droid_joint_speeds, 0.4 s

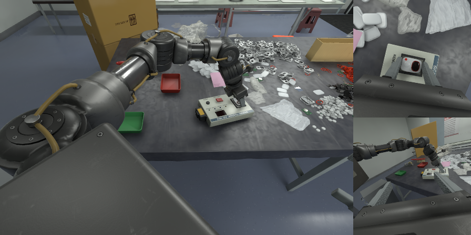R joints 33 46 -23 124 -48 21 -110, 447 -118 1002, 8 99 -7, 100 -9 -4, 110. L joints 84 31 -93 71 -55 -7 -82, 716 231 810, 41 -23 -88, -49 -87 0, 53. Torso joints 642. Camera 106 54 1335, 47 45 -76, 69 -72 0

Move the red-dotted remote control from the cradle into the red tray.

[0.00, 0.00, 0.00, 0.01, 0.00, 0.00, 0.00, 0.00, 0.06, 0.03, 0.02, 0.06, -0.07, 0.01, 0.03, 0.57, 0.000]
